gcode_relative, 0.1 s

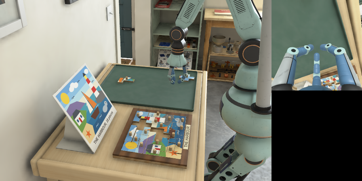R 319 -7 71, 0 1 -100, -61 79 0, 21, tips 0 -19 146, 17 10 147, -16 9 146. Base. Camera 8 1284 729, 33 -81 -48, -93 -38 -1

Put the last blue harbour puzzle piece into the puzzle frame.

G91 G1 X-3.8 Y-26.2 Z-0.1 A0.0 B0.0 C-2.4 S21.6
